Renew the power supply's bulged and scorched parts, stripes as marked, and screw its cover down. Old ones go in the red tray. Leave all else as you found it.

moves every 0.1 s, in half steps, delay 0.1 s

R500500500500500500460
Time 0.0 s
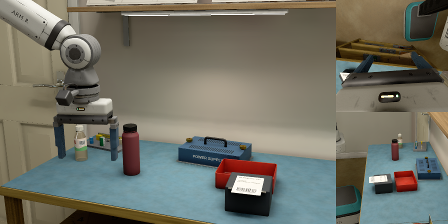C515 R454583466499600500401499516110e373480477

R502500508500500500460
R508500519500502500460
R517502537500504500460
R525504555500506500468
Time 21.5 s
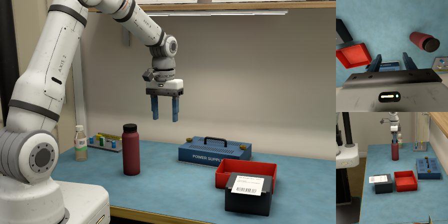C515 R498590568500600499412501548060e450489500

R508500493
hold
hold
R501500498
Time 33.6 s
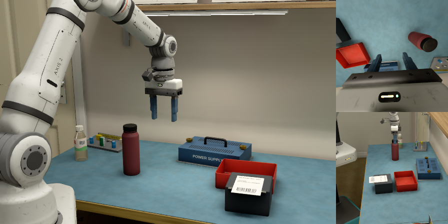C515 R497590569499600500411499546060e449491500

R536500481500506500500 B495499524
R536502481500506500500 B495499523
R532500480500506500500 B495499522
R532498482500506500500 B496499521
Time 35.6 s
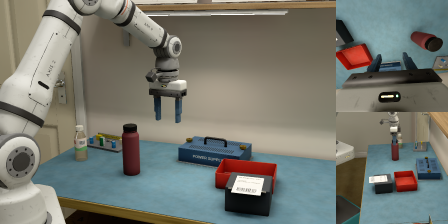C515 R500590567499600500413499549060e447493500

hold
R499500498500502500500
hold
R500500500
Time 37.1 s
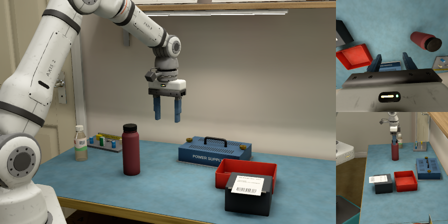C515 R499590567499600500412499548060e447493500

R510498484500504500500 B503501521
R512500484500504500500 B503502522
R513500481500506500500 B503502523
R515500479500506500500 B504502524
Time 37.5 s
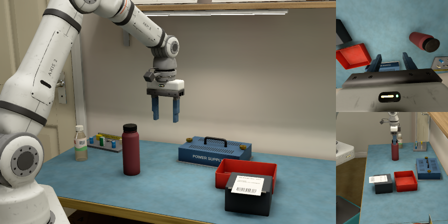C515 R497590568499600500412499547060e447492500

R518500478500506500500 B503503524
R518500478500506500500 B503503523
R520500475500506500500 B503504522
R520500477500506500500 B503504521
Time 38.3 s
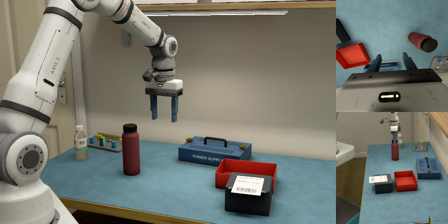C515 R497590569499600501411499547060e447491501

R516500483500506500500 B501506511
R512500486 B501506509
R510500491499502498500
R510500493499504498500 B499507504
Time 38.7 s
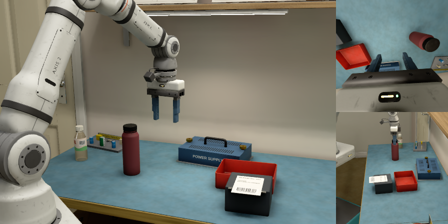C515 R498590568499600501412498547060e448490501

R508498493
R505498494
R504500499
hold
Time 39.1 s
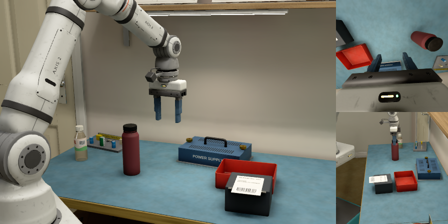C515 R500590567499600501413499549060e449490500

hold
B500500500
hold
hold
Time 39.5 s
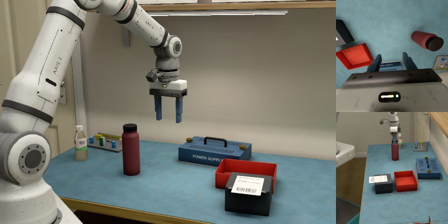C515 R500590567499600500413499549060e449490500

hold
hold
hold
hold
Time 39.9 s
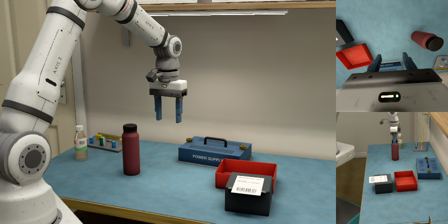C515 R500590567499600500413499549060e449490500

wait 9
R502500499
R501500498 B500500502
R501500498 B500500503
R503498497 B500500506
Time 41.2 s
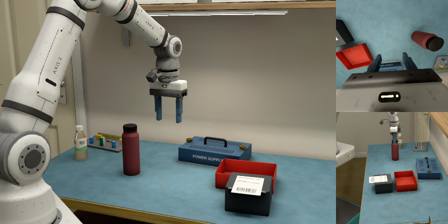C515 R500590567499600500413499549060e449490500

R503498497500502500500 B500500509
R503500497 B500500511
R503500495 B501501514
R506500494500502500500 B501501516
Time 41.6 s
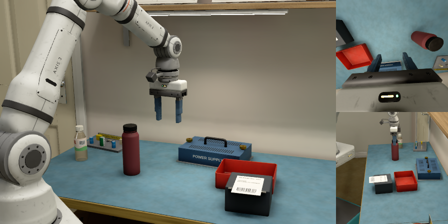C515 R500590567499600500413499549060e449490500

R510500493500504500500 B500501517
R513500488500504500500 B500501519
R516498485500504500500 B500502521
R519500486500504500500 B501502523
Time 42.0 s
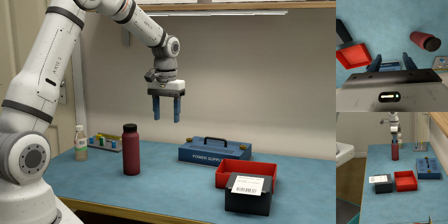C515 R498590568499600501412499548060e448490501

R518500484500504500500 B501502524
R522500483500506500500 B500503525
R525500480500508500500 B499503526
R525500478500508500500 B500504528
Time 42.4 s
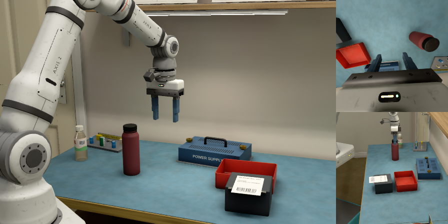C515 R498590569499600501412499547060e448490501

R527500477500506500500 B500504529
R528500477500506500500 B499504530
R530500474499508498500 B498505530
R532500474499508498500 B498506531
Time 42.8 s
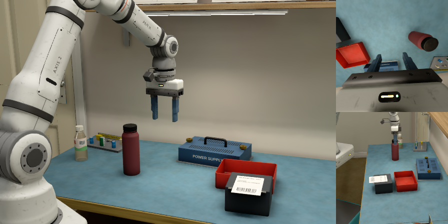C515 R497590569499600501411499546060e448490502

R532500474500508500500 B499506534
R530500474500508500500 B499507535
R532502474498510501500 B498507533
R537500470500510500500 B498508533
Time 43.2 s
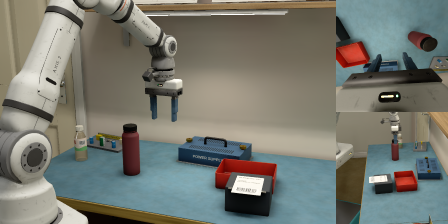C515 R496590570500600501411499545060e447490502

R539500469500510500500 B498508534
R535500471500510500500 B498509535
R535500471500510500500 B498510535
R537500470500510500500 B497510535
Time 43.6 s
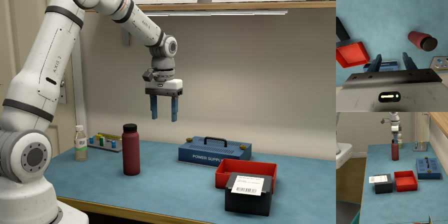C515 R496590570499600501411499546060e447490503

R537500470500508500500 B497511535
R535500471499508498500 B497512535
R535500471499510498500 B498512534
R535500471500510500500 B497513533
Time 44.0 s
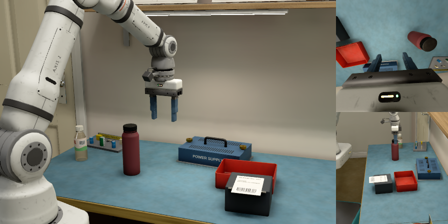C515 R496590570499600501411499545060e447489503

R539500469500510500500 B497514531
R537500470498510501500 B497514531
R534500473500510500500 B497515531
R534500473500508500500 B496515530
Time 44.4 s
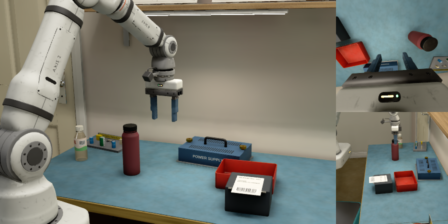C515 R497590570499600500411499546060e447489504

R531498472500508500500 B497516529
R530500474500508500500 B498517529
R529502479499508498500 B497517526
R530500474499508498500 B497517525
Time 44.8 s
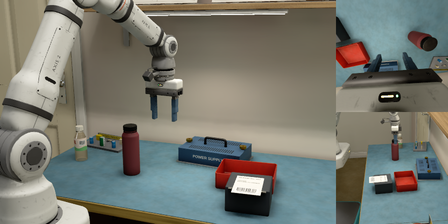C515 R497590570499600501411499546060e447489504

R527498473500508500500 B498518524
R525500480500506500500 B498518523
R525500480500506500500 B498519520
R523498478500506500500 B498519519
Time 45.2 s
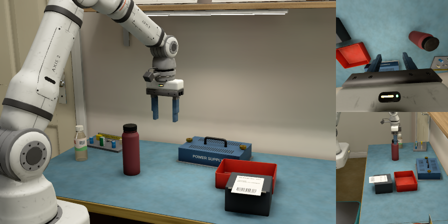C515 R498590569499600501412499547060e447489503

R518500484500506500500 B498520517
R518500484500506500500 B498520517
R515500487 B499520515
R514502490500502500500 B499521513
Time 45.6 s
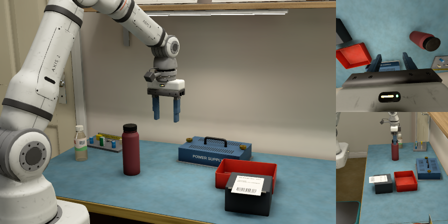C515 R498590568499600501412499548060e447489503

R514500490500504500500 B499521509
R513500488 B499521507
R509498489500502500500
R505498494
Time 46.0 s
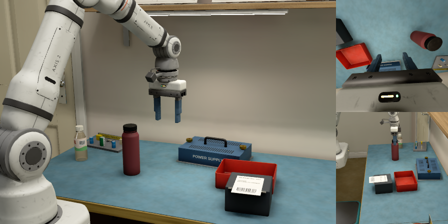C515 R499590568499600501412499548060e447489502

R505500496500502500500
R503500497
hold
hold
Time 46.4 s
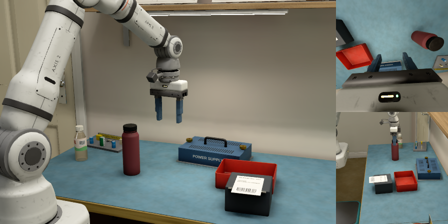C515 R500590567499600501413499549060e448489502

R499500498 B501500500
R498500494 B503500500
R497500489 B505500501
R495500483 B508500501
